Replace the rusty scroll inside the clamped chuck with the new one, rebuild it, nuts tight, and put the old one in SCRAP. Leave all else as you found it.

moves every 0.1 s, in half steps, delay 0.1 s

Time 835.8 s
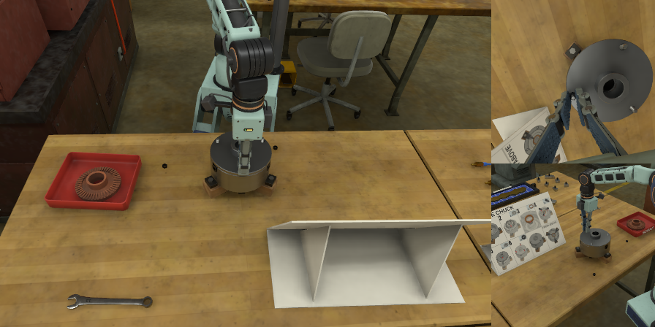C546 R507645385500600500498500600012e480558467

R500498500500542500500
R500498500500542500500
R500498500500540500500e506500500
R500498500500540500500
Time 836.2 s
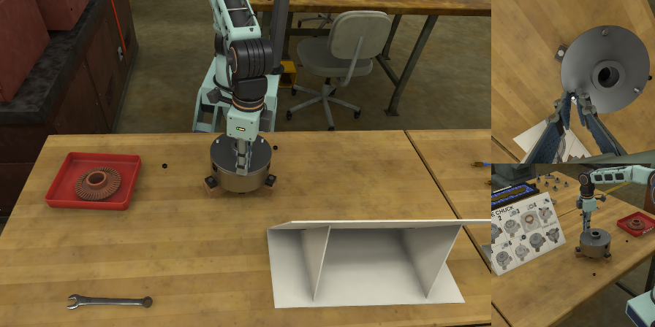C546 R507645385500600500530500596012e483557468

R500500500500490500500
hold
hold
hold
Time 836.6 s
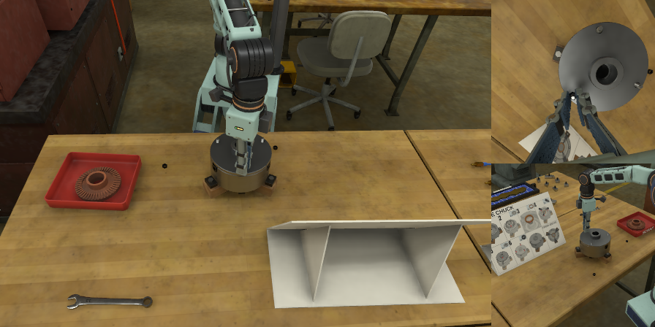C546 R507645385500600500533500594012e483558468

hold
R500500500500498500512
hold
hold
hold
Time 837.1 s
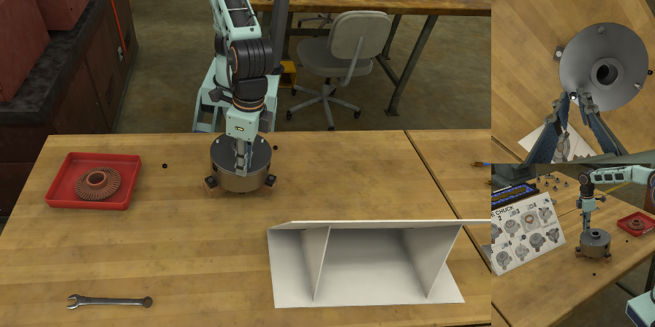C546 R507645385500600500532500595024e483558468

hold
hold
R498478501
R501454504500498500500
R510444518500482500500
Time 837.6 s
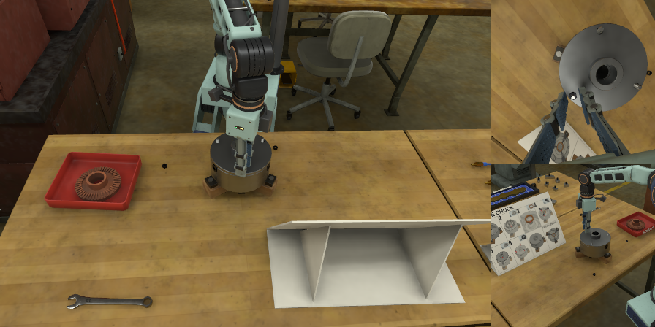C546 R507642385500600500532500595024e483557469

R521452540500460500500
R535466570500434500500
R549482595500414500500
R557500609500404500500
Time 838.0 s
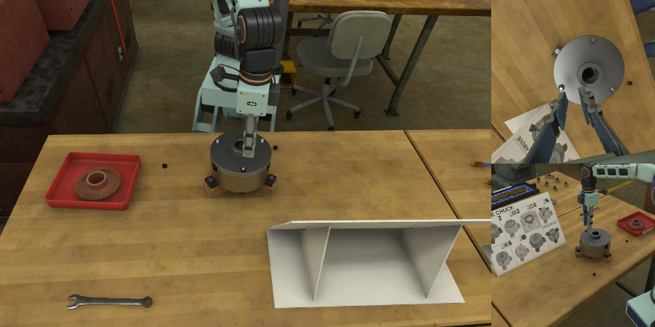C546 R512634394500600500504500600024e485552477

R559514610500402500500
R555530606501402502500
R551546598503402500500
R544570586503402500500
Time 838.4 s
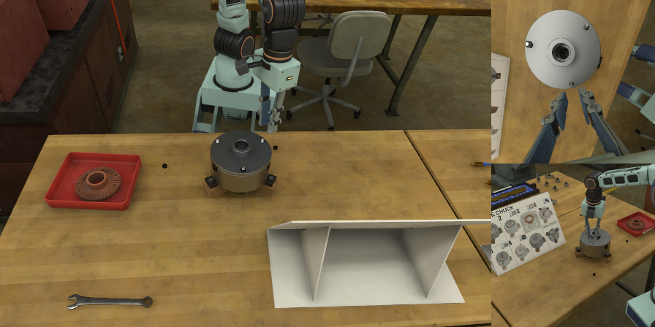C546 R524636417500600499436501577024e494545498

R536588571502402499500
R526600549502406499500e486500480
R514602530500416500500
R506586513500440500500
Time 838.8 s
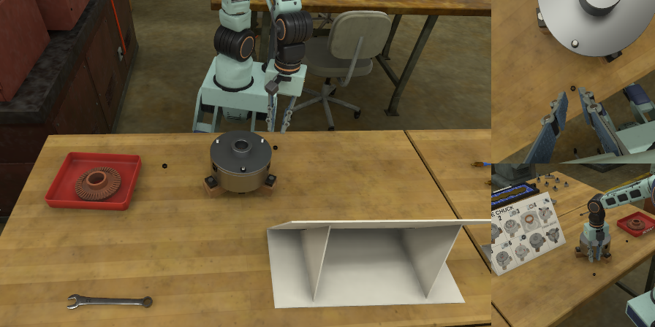C546 R532657433500600500400500508024e495544499

R505558506502468499500
R501528502502488499500
R500508500
hold
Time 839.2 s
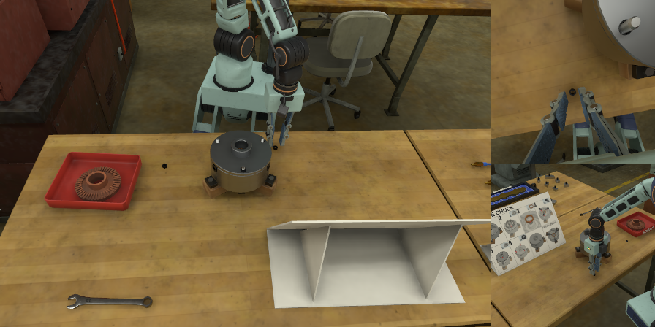C546 R533668435500600500401500485024e491546492

hold
R500508500500494500500
R500518500500490500500
R500522500
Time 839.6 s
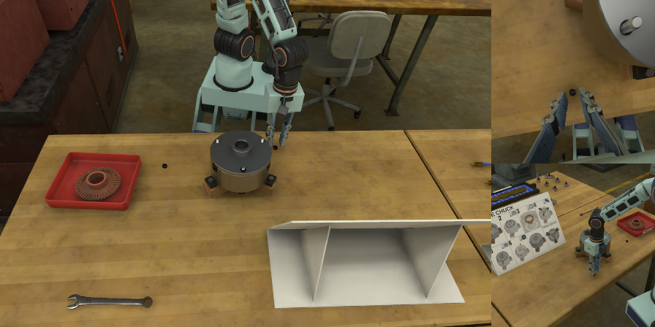C546 R533669435500600500402500483024e490546490

R500518500
R500510500
hold
hold
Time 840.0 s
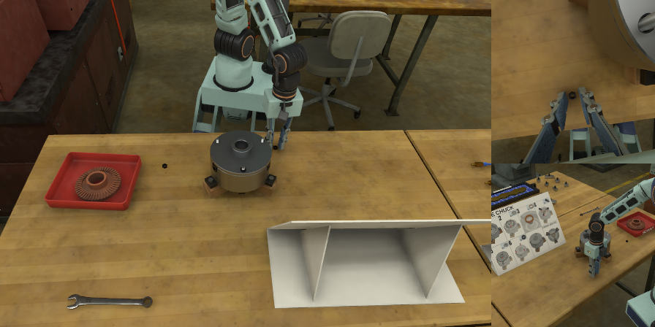C546 R533672435500600500402500481024e490547488

R500500500498500501476
hold
hold
hold
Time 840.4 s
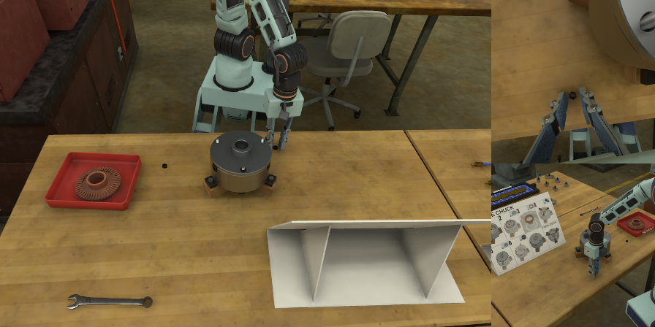C546 R533672435500600500402500481024e490547488

hold
hold
hold
hold
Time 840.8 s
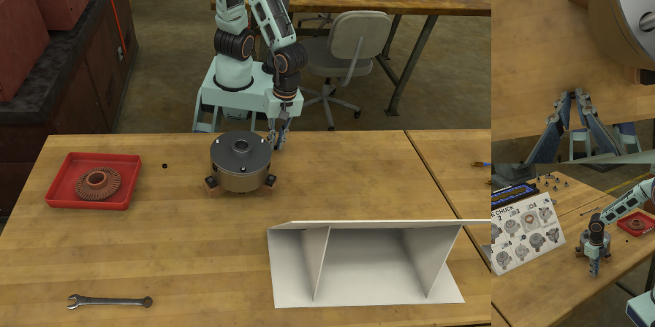C546 R533672435500600500402500481012e490547488

hold
hold
R500476500500478500500
R499450498500452500500
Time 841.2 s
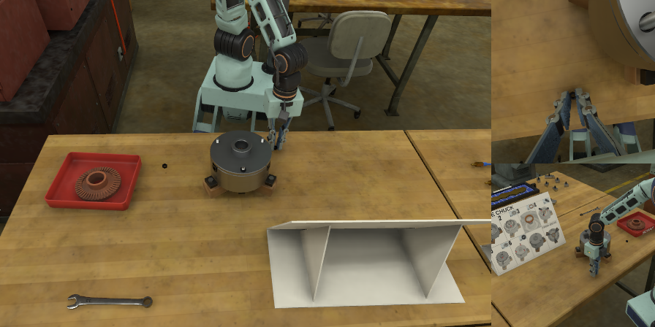C546 R533672435500600500402500479012e490547488

R497434497500426500500e498490544
R498432494503406500500e491494536
R492432491503396500500e484498524
R491432486501392502500e460502505
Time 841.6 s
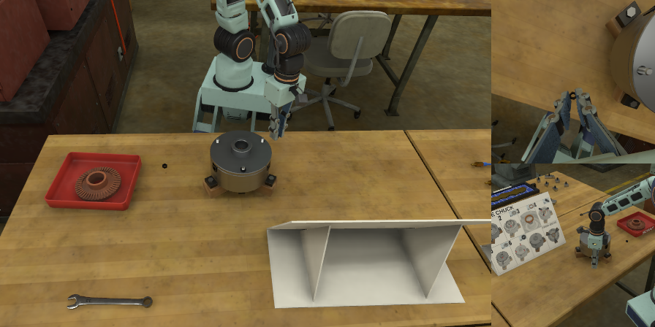C546 R532656433500600500438500422012e489545498

R485434479501392502500e431514480
R481438469500392500500e414526460
R477448460500392500500e411536444
R471460454501394502500e422542435
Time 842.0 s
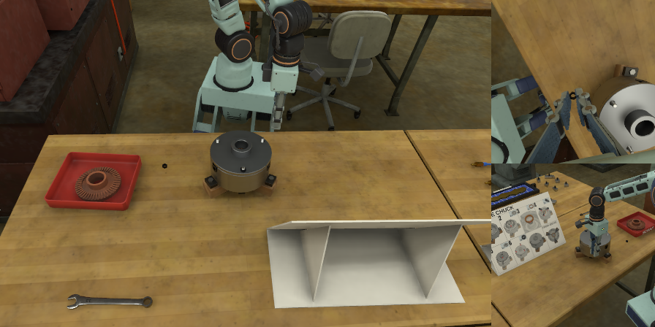C546 R529644428500600499504499400012e477548495

R469474445501394502500
R467486442500398500500
R469500448500418500500
R477510460498444501500
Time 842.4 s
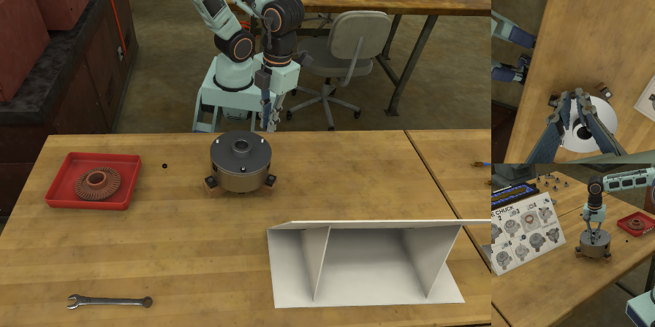C546 R521639415501600501576500435012e459561477

R489508478498472501500
R496502493498490501500
hold
hold
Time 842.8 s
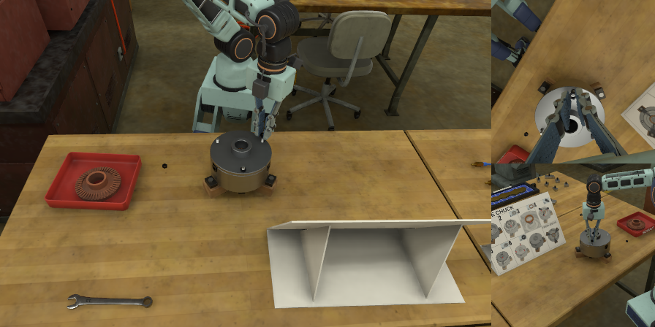C546 R520640412500600500584500445012e458563474

R500502500
R500504500
R500506500
R500508500
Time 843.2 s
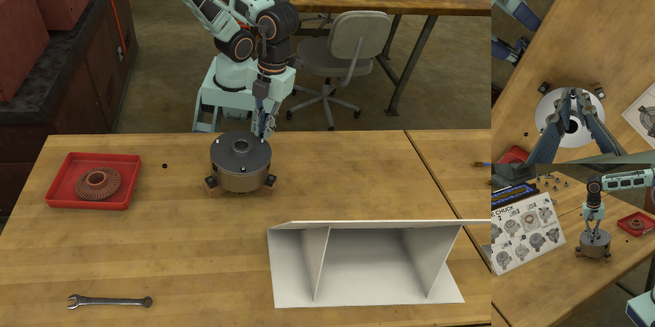C546 R520641412500600500583500445012e458563474

R500510500
R500510500
R500510500
R500510500
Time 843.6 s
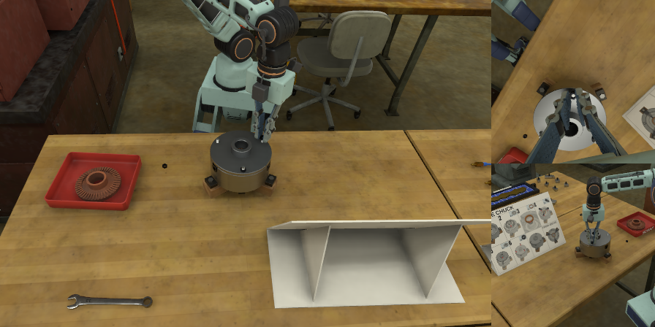C546 R520643412500600500583500445012e458563474

R500508503
R500504503
R500500500
hold
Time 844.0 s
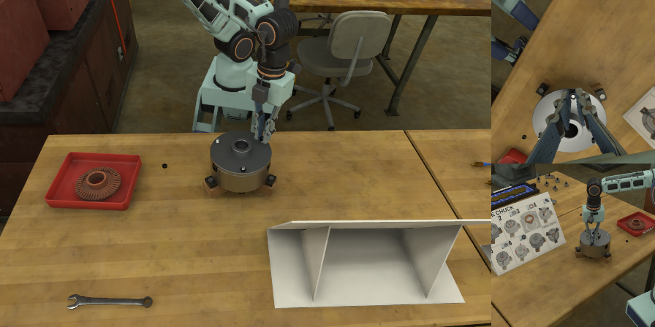C546 R520644412500600499583500445012e457563474

hold
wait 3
R500500503500506500500
R500500503500544500500
R500500503500584500500
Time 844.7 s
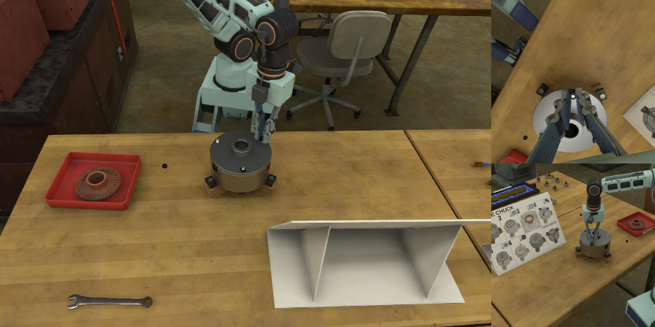C546 R520644412500600499575500434012e459562475

R500500503500602500500
R500500503500604500500
R500500503500604500500
R501500502500606500500e547472525
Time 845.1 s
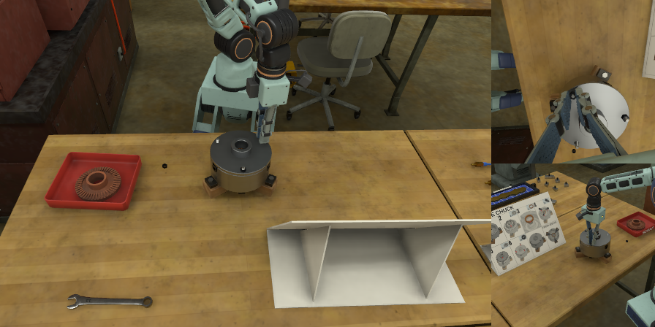C546 R520644412500600500519500402012e467555481

R501500502500608500500
R501500502500606500500
R501500502500604500500
R500500500500604500500
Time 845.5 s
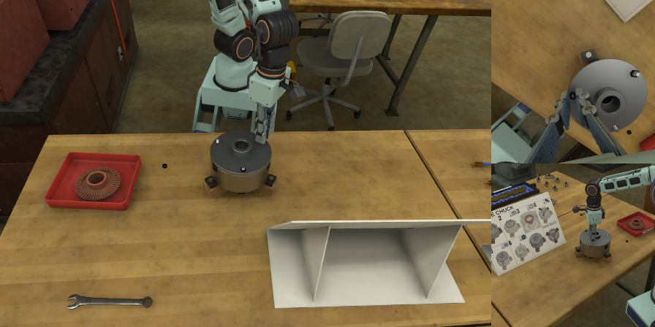C546 R520644412500600500442500418012e478550486

R500500500500604500500
R500498500500604500500e523494512
R500498500500606500500
R500498500500606500500
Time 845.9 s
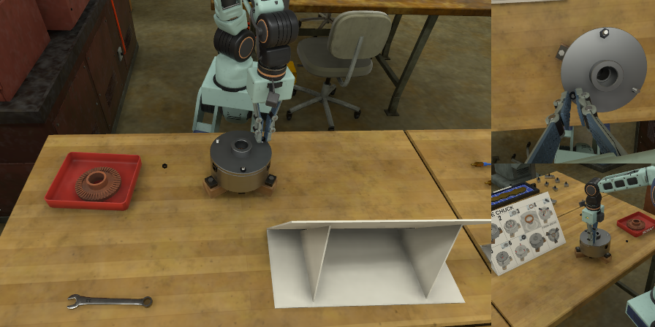C546 R520644412500600500400500492012e486547489

R500498500500604500500
R500498500499604498500
R500498500499606498500
R500498500500604500500
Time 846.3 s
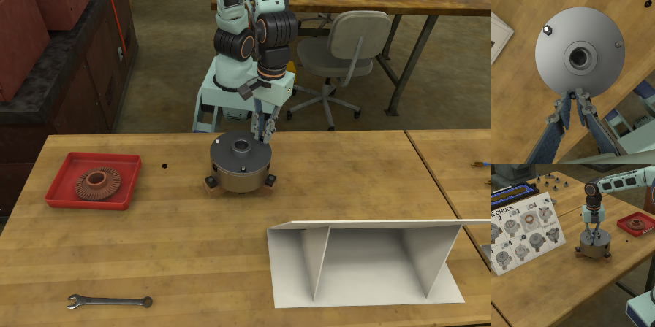C546 R520644412500600500419500558012e490547490

R500498500500604500500
R498498501500604500500e505498503
R498498501500604500500
R498498501500606500500
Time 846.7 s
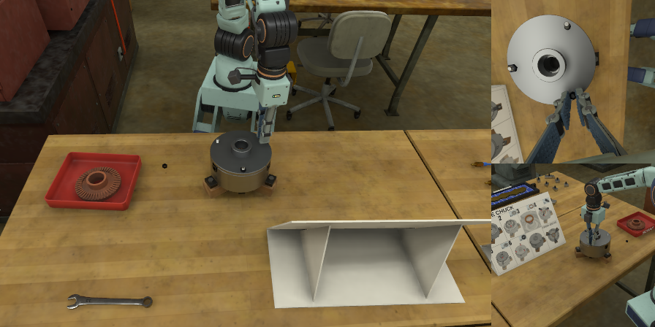C546 R520644412500600500483500598012e492546491

R498498501500606500500
R498498501500604500500
R498498501500604500500
R498498501500598500510
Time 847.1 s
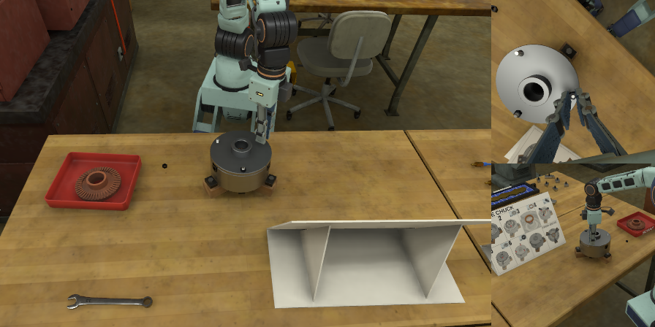C546 R520644412500600500558500581012e494546492

R498498501500564500508
R500498503500526500500
hold
hold
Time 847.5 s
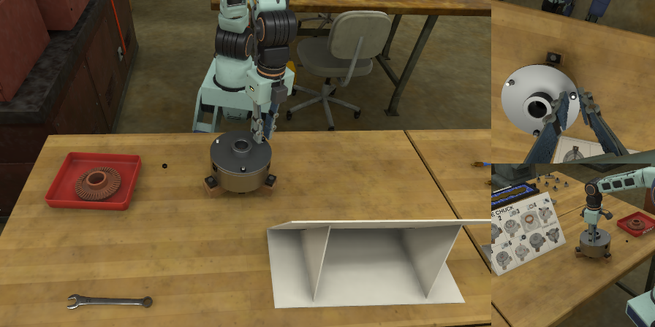C546 R520644413500600500585500553020e495546492

hold
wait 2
R499500498500454500500
R499500498500408500500
R500502500500390500500e486502496
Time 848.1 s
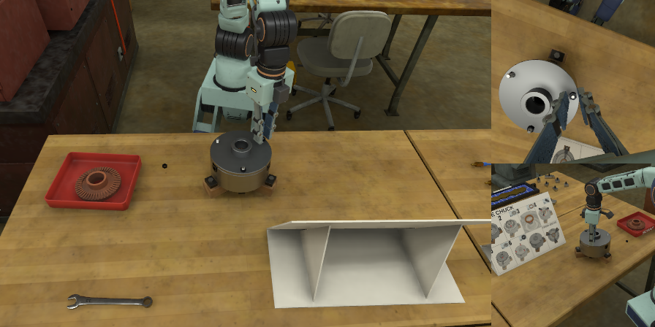C546 R520644412500600500570500571020e495546492

R500502500500390500500
R500500500500390500500
R502500499500390500500
R500500500500392500500
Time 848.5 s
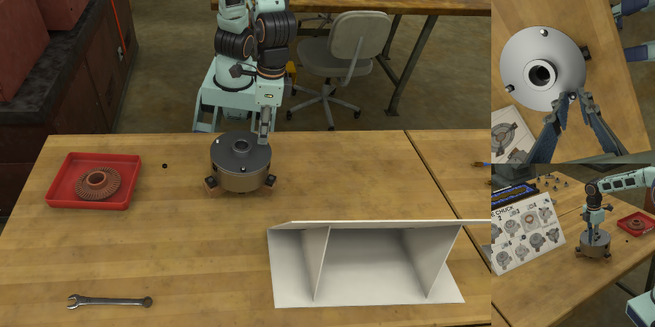C546 R520644412500600500496500600020e493546492

R498500501500390500500
R501500502500390500500e485502494
R500502500498390501500
R499502498498390501500
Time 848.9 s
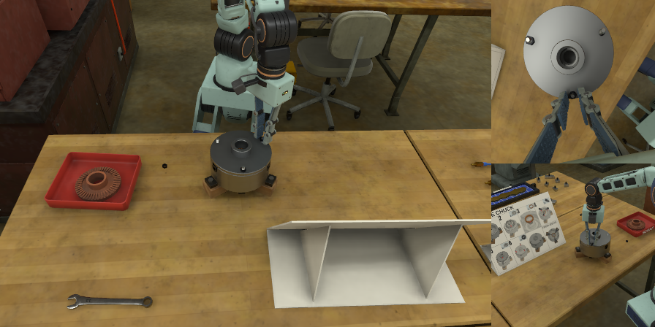C546 R520644413500600500424500565020e491546491

R501500502501392502500e479504491
R500500500501390502500
R499502498500390500500
R500500500500392500500e474508491
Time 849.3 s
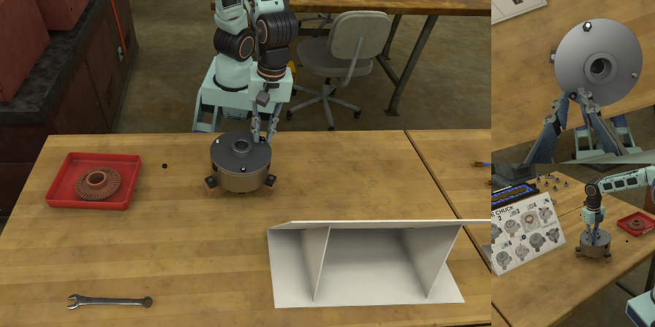C546 R520644412500600500401500488020e486547489

R500500500500390500500
R499502498500390500500
R500502500501390502500e459516479
R500500500501392502500
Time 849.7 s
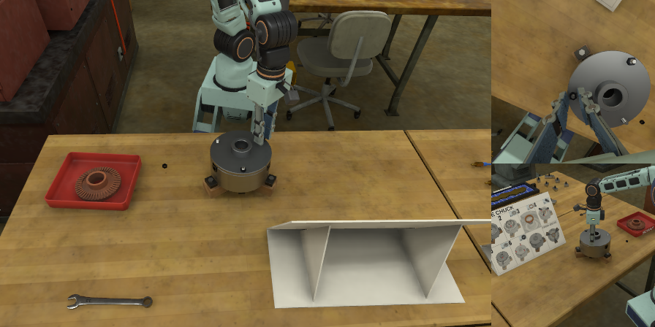C546 R520644412500600500441500419020e480549487

R498500501500392500500e448522476
R501502502500390500500
R500502500500390500500
R500502500500390500500
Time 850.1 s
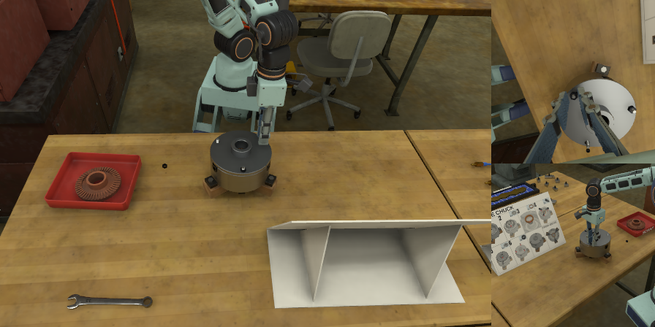C546 R520644413500600500519500402020e470554482

R500500500500392500500
R500502500500392500500e449546462
R500502500501398502488
R498502501501438502500
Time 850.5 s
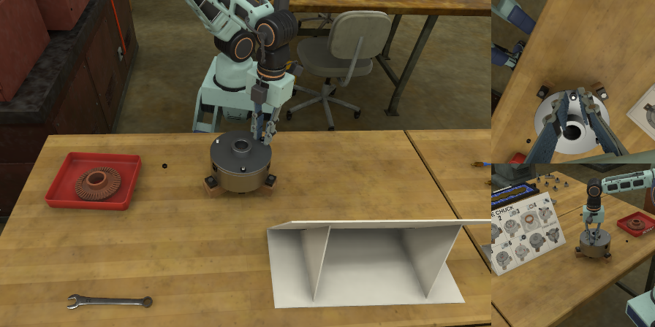C546 R520645413500600500585500447020e459562475

R500500500500488500500
R498500501500546500500
R498500501500588500500
R498500501500608500495
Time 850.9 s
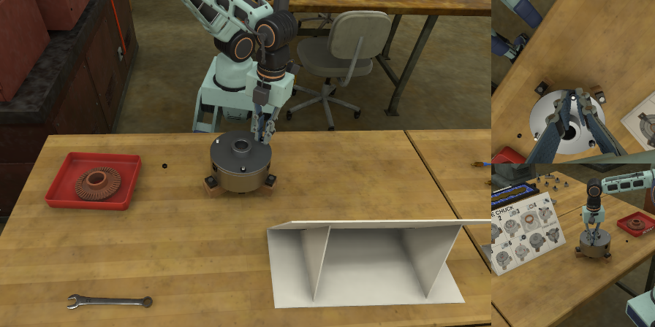C546 R520645412500600500576500435012e460561475

R498500501500612500500e550460534
R498500501501610502500
R498500501501612502500
R498500501500612500500
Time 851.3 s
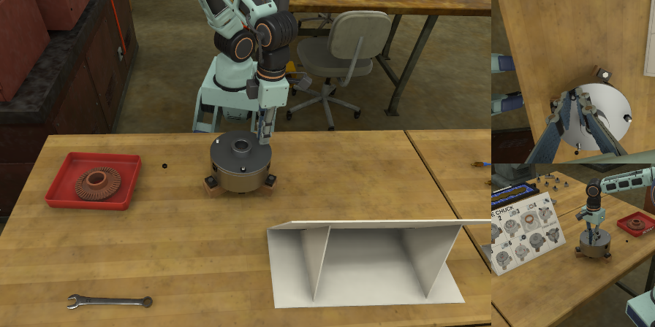C546 R520645412501600500514500401012e467555480

R498498501500612500500e550476526
R498498501501610502500
R498498501501608502500
R498498501501610502500
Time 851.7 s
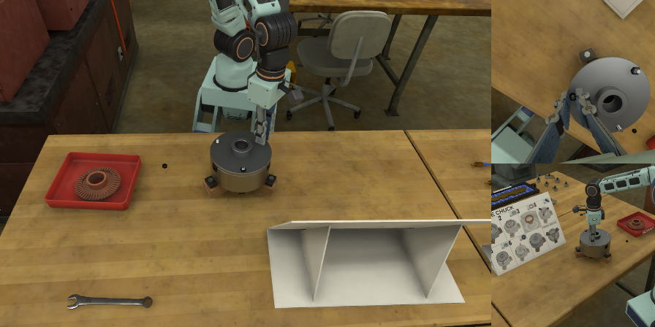C546 R520645412501600500429500429012e481549487

R500498503500612500500
R500498503500610500500e526492512
R500498503500608500500
R500498503500612500500
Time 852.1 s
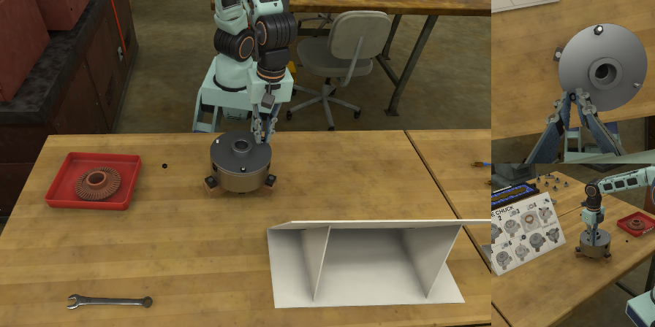C546 R520645412500600500400500493012e486547489

R500498503500610500500
R500498503500610500500
R501498502502610499500
R501498502502612499500
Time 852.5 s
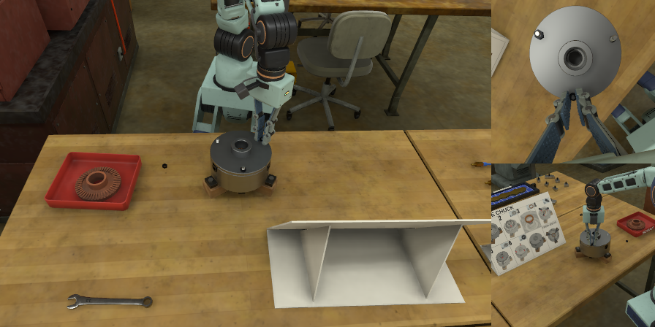C546 R520645412500600499427500568012e490546491

R501498502500610500500
R501498502500610500500
R501498502500610500500e504500502
R501498502500610500500
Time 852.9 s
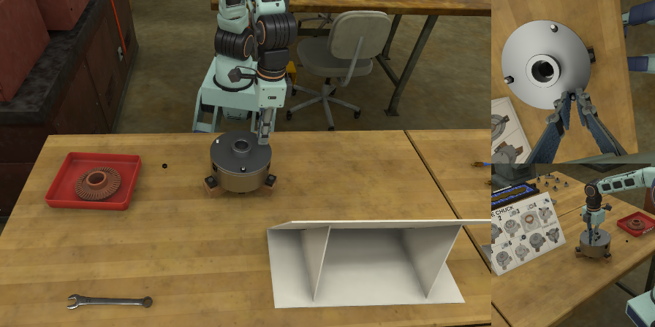C546 R520645412500600500501500600012e493546491

R501498502499608498500
R501498502499608498500
R500498500500602500510
R500498500502566499508
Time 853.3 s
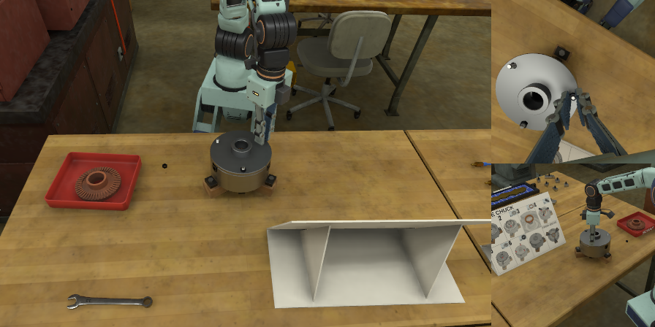C546 R520645412500600499573500568012e494546492

R500498500500528500500
hold
R500500500500500500500
hold
